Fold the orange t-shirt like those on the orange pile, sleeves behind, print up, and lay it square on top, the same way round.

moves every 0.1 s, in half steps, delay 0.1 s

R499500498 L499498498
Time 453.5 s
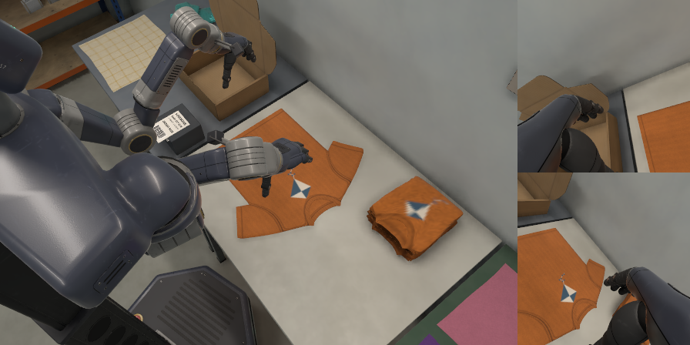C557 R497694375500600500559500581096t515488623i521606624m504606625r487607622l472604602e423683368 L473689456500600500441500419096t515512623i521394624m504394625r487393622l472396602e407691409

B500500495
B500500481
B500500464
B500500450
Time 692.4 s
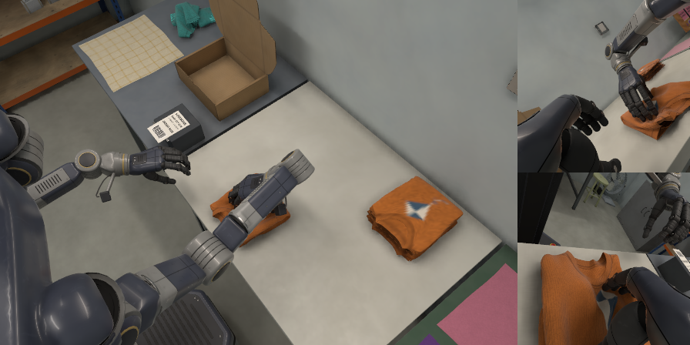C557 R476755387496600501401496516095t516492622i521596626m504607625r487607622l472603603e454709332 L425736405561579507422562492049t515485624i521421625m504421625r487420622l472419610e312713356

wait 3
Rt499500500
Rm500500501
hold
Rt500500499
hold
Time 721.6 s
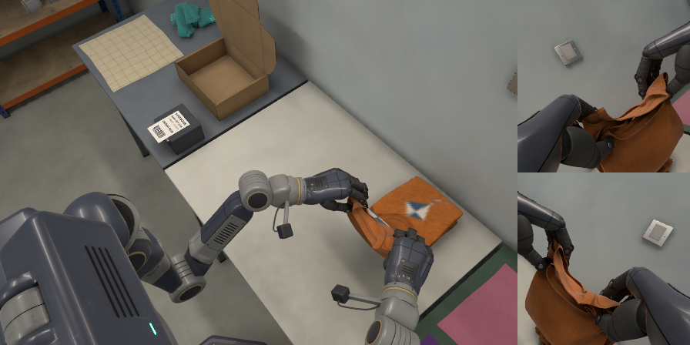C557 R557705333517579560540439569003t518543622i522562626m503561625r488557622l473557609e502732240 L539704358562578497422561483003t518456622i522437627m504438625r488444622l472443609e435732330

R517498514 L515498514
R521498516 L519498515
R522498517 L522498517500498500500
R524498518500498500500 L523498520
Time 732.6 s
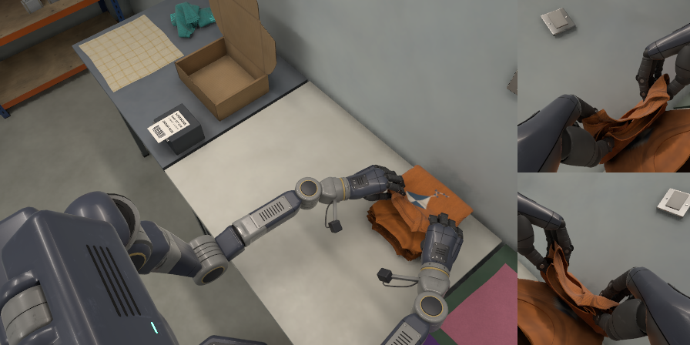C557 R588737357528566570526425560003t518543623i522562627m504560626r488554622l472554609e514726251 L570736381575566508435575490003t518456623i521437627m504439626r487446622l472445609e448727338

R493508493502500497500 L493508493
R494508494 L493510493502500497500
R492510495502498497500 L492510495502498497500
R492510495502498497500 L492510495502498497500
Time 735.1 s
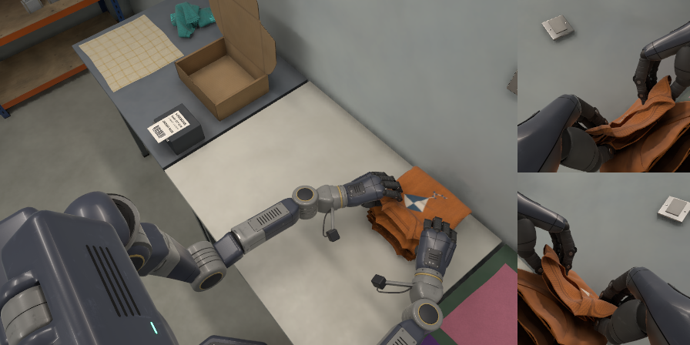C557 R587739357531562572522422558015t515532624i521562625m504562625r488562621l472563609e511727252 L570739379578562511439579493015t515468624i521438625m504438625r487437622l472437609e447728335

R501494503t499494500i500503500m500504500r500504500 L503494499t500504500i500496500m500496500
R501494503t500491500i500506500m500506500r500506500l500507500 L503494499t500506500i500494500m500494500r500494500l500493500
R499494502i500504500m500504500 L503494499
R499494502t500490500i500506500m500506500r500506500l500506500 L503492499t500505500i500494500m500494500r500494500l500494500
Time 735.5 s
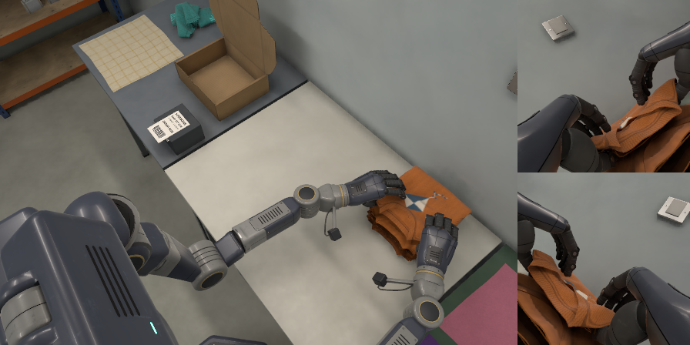C557 R587738358531562572522422558028t515525624i521568625m504568625r488568621l472570609e512726252 L571738379578562511439579493028t515475624i521432625m504432625r487432622l472430609e448728335

R501494503t500491500 L503492499i500496500m500497500r500496500l500496500
R499494504t500489500i500506500m500506500r500506500l500506500 L503492499t500505500i500494500m500494500r500494500l500494500
R498494503t500490500i500505500 L503494499t500503500i500497500m500497500r500497500
R499494502t500488500i500506500m500506500r500506500l500506500 L503494499t500506500i500494500m500494500r500494500l500494500
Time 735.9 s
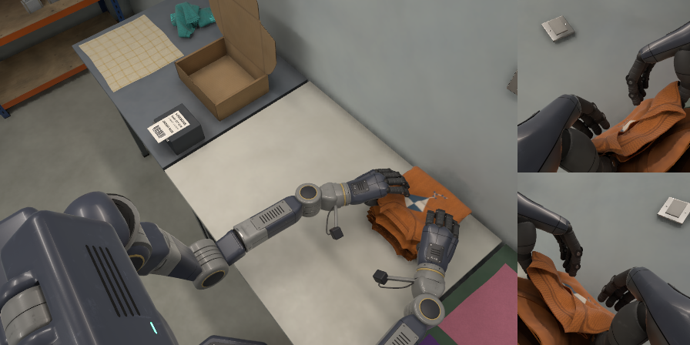C557 R587737359531562572522422558042t515518623i521574625m504574625r488575621l472577610e512726253 L572737379578562511439579493039t515480624i521426625m504426625r487425622l472423609e449727336

R501494503t500489500i500505500r500505500l500505500 L501492498t500503500i500497500m500497500r500497500l500497500
R501494503t501487500i500506500m500506500r500506500l500506500 L501492498t500507500i500493500m500493500r500493500l500494500
R501494503t500488500i500505500m500505500r500505500l500505500 L502492501t500503500i500497500m500497500r500497500l500497500
R501494503t500487500i500505500m500506500r500505500l501505500 L504494501t500507500i500493500m500493500r500493500l501494500
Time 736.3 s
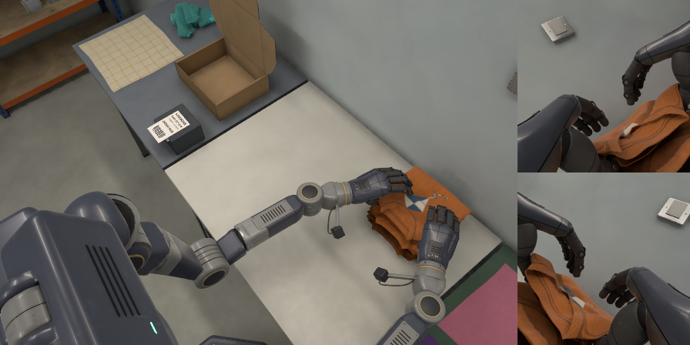C557 R588735360531562572522422558057t515509624i521581625m504581625r487581622l472584610e513726254 L573736379578562511439579493051t515486625i521420625m504420625r487419622l472417609e449727336

R499496502 L503494499
Rt500492500r500502500
Ll500499500
R497502493t500495500 L496498499
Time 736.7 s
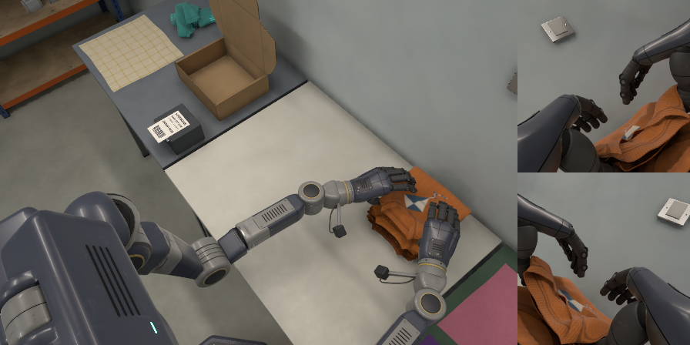C557 R588734360531562572522422558066t515504624i521585625m504585625r487585622l473588610e514725254 L573735379578562511439579493062t514491625i521415625m504415625r487414622l473412609e450727337

R497502491t500496500 L491498499
R494504487t500497500 L487498498
R494502487 L487498498
R494502487t500497499 L487500498
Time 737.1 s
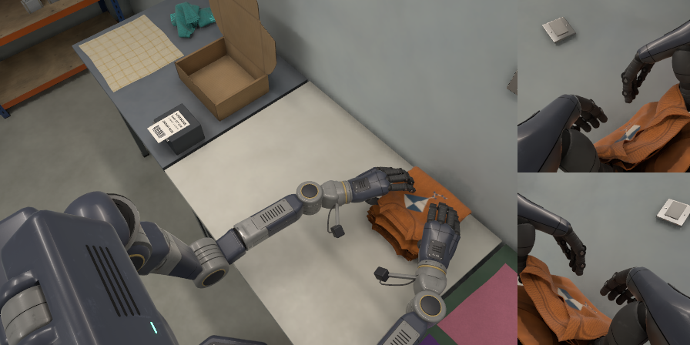C557 R588735358531562572522422558064t515506625i521585625m504586625r487585622l473588610e512726252 L571735379578562511439579493062t515492624i521415625m504414625r487414622l473412609e448728336

R493502486 L487500498
R493502486t499497499 L485500497
R494500484t499497500 L482500498
R492500483 L482498498
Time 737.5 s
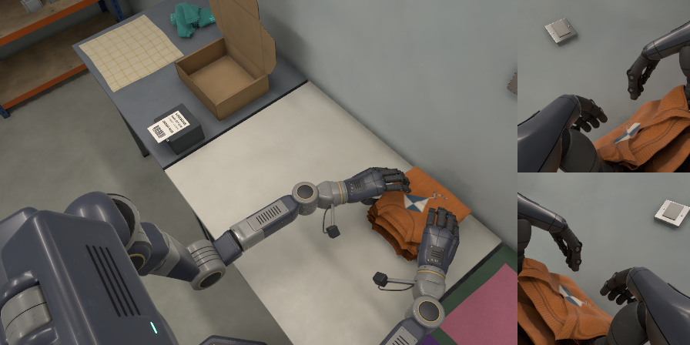C557 R586735356531562572522422558063t515507624i521585625m504586625r487585622l473588610e511727250 L568735379578562511439579493062t515492624i521415625m504414625r487414622l473412609e446729335

R492500483 L482498498
R492500480t500497500 L481500497
R492500480 L479500498
R492502480 L478498497
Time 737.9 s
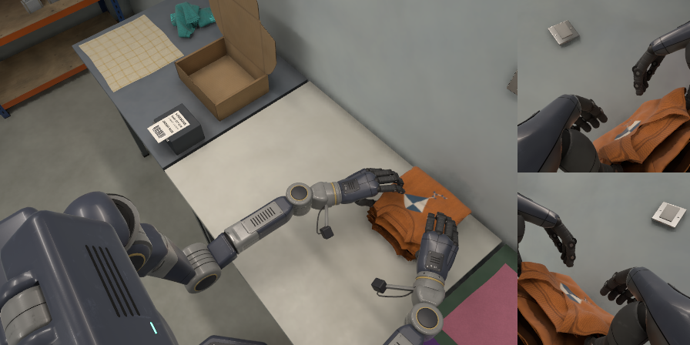C557 R585735352531562572522422558062t515508624i521585625m504586625r487585622l473588610e508729248 L565735379578562511439579493062t515492624i521415625m504414625r487414622l473412609e443730334

R492500480 L478500497
R491500477 L477500499
R489500476 L475498498
R490498475t500498500 L473498497
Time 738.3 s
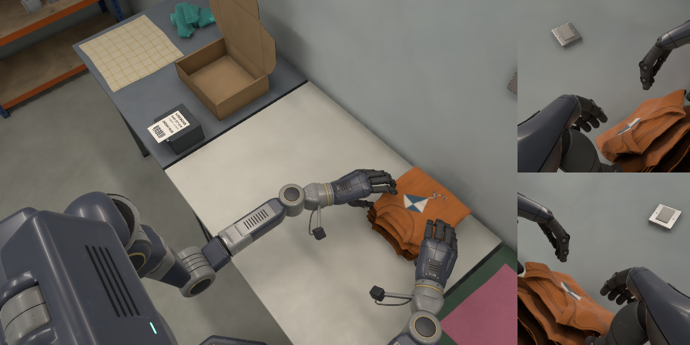C557 R583736347531562572522422558064t515506624i521585625m504586625r487585622l473588610e505730245 L560735379578562511439579493062t515491625i521415625m504414625r487414622l473412609e439731331

R489496476t500502500 L473498497
R488494478t500503500 L473496497
R489494476 L474494495
R489494476 L474496495
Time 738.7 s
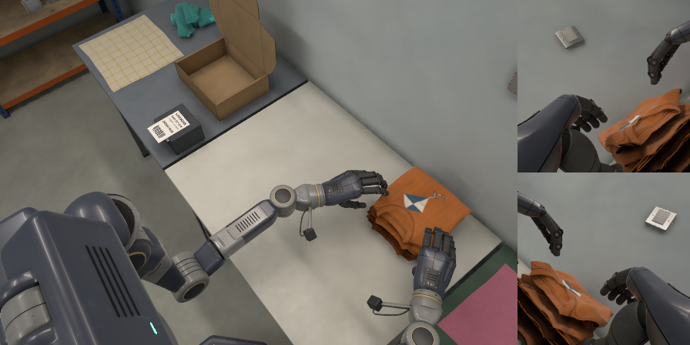C557 R581735342531562572522422558063t515507624i521585625m504586625r487585622l473588610e501731242 L554735378578562511439579493062t515492624i521415625m504414625r487414622l473412609e435732329

R485496478 L476494496
R487494480 L477494495
R489494481 L477494495
R489494481 L477496495
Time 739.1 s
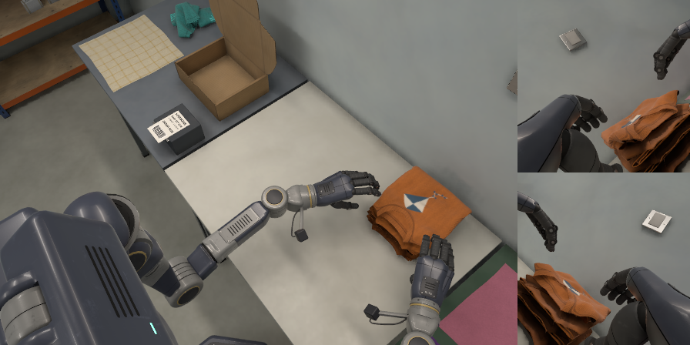C557 R579734338531562572522422558063t515508624i521585625m504586625r487585622l473588610e497732240 L549734377578562511439579493062t515492624i521415625m504414625r487414622l473412609e431733326

R488496482 L482494495
L489496495
R498498496
L498500499
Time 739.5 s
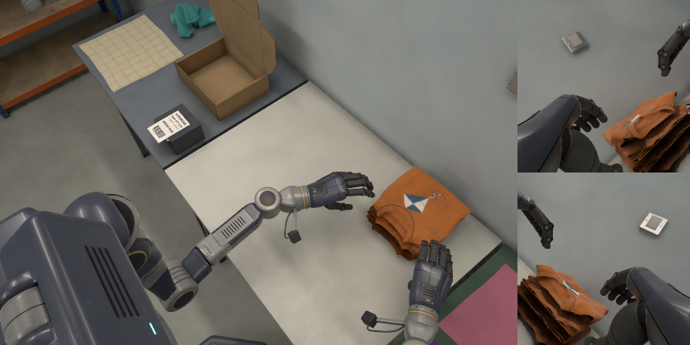C557 R577733335531562572522422558063t515508624i521585625m504586625r487585622l473588610e495733239 L546733377578562511439579493062t515492624i521415625m504414625r487414622l473412609e429733325

hold
Rt500496500i500505500m500504500r500505500l500504499 Lt500504500i500496500m500496500r501496500l500496499
R495496497t500488500i500513500m500512500r500513500l499511496 L495498497t500513500i500488500m500488500r501488500l500490496
R493494493t500481499i500517500m500520500r500517500l500512495 L491496496499500502500t501520498i499484500m500480500r500482500l500485493
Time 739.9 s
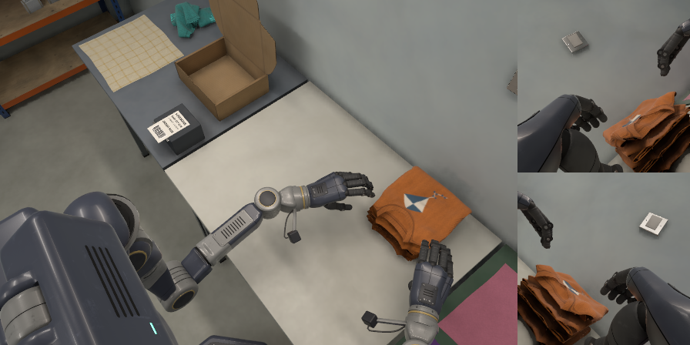C557 R577733335531562572522422558072t515503624i521591626m504590625r487591622l473592608e495733239 L546733376578562511439579493072t515496625i522410625m504410625r488409622l472408608e429733325

R490494489497502501500l500509496 L486492496499498504500i499487500r500487500
R489492483496502502500i500508499r500508500l500508496 L482490495499498504500i500493499r500491499
R484488480495502504500r500505500 L477488492499498504500t500503500i500497499
R482488476493504503500t500499500 L472486491498498506500l499498499
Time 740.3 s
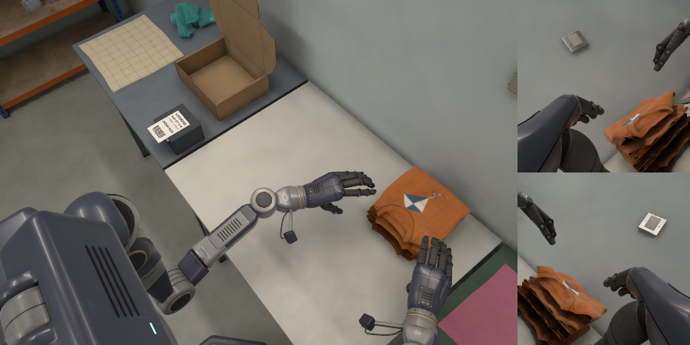C557 R575732331531565570524424560096t515488623i521604625m504606625r487606622l472603603e492733237 L542732375576564512436576492096t515512623i521398625m504394625r488394621l473397603e427733323

R481484474493504503500 L469486489497498508500i500496499r500499500
R478484471492504504500 L467484488497498508500
R478482469491506506500 L464482489499496509500
R475482465491506506500 L460482488498496511500
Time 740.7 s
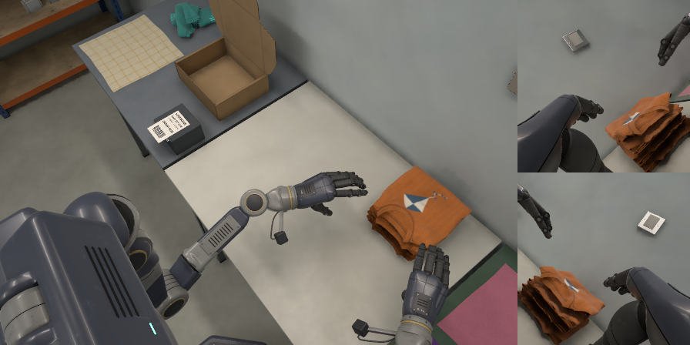C557 R570729325531570565529428563096t515488623i521604625m504606625r487607622l472604602e487734235 L535728373571569513432572489096t515512623i521395624m504394625r488393621l472396602e423734320

R474482464491504506500 L458482487498496511500
R474480464489504505500 L458480487498496511500
R474480464489506505500 L458480487495498511500
R474480464491506506500 L458480487495498511500
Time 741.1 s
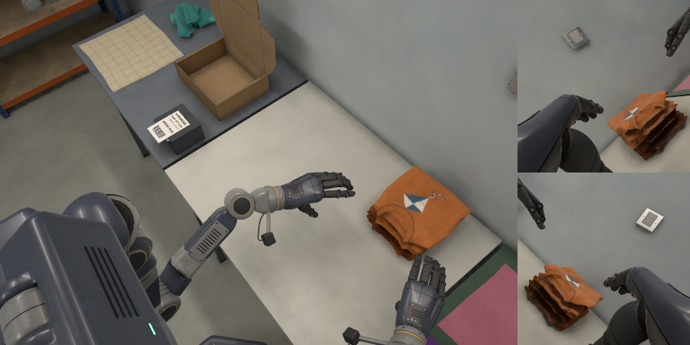C557 R564725317530576558535435567096t515488623i521604625m504606625r487607622l472604602e481733233 L525725370565575513426566485096t515512623i521394624m504394625r488393621l472396602e419733316

R475480465491504506500 L459480485498496511500
R476482467491504503500 L459482485498496511500
R478482469491504503500 L463482488499498509500
R478484469492504504500 L466484490499498509500
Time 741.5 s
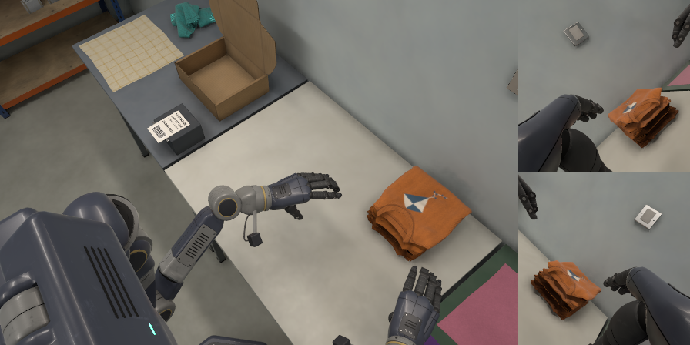C557 R559721309529580552540441570096t515488623i521604625m504606625r487607622l472604602e477733231 L516721368559580513422560482096t515512623i521394624m504394625r488393621l472396602e416733313

R480484472492504504500 L469486489497498508500
R482486476492504504500 L472486491497498508500
R484490480495502504500 L477488492498498506500
R487492484496502502500 L481492492499498504500
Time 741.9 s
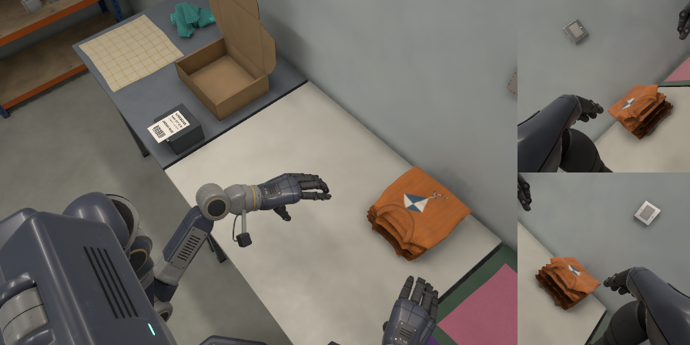C557 R555718304528584547544445572096t515488623i521604625m504606625r487607622l472604602e475733231 L510718366554583513419555480096t515512623i521394624m504394625r488393621l472396602e415733312

R492492487 L484494495499500504500
R493494493499500502500 L491494496
R496496495499500502500 L495496497499500502500
R498498499
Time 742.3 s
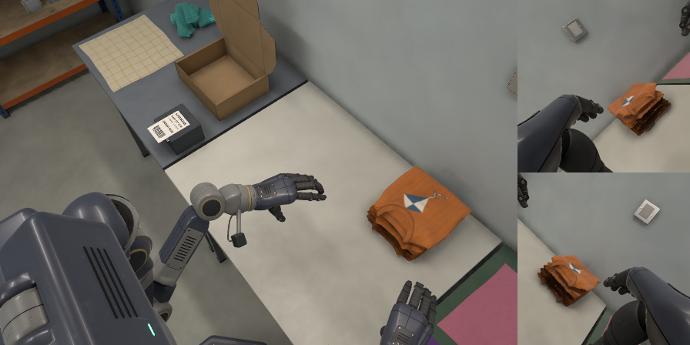C557 R554717302528585545545447572096t515488623i521604625m504606625r487607622l472604602e475733231 L508717365552585513418553479096t515512623i521394624m504394625r488393621l472396602e415733312

hold
hold
hold
hold
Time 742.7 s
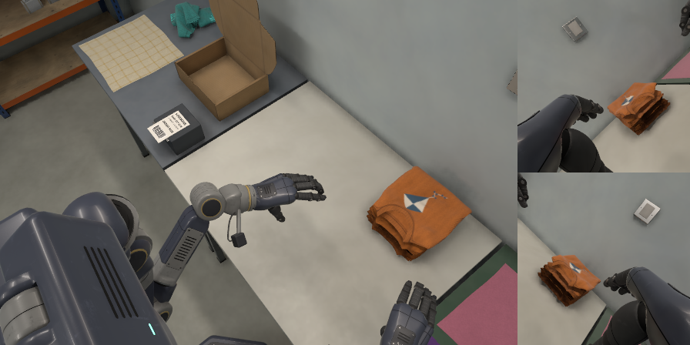C557 R554717302528585545545447572096t515488623i521604625m504606625r487607622l472604602e475733231 L508717365552585512418553479096t515512623i521394624m504394625r488393621l472396602e415733312

R498500499
hold
R498500499
R498500499
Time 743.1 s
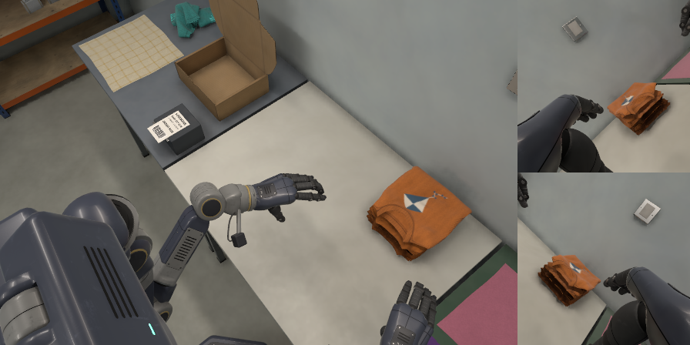C557 R554718302528585545545447572096t515488623i521604625m504606625r487607622l472604602e475733231 L508717365552585512418553479096t515512623i521394624m504394625r488393621l472396602e415733312

hold
hold
hold
hold
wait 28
done
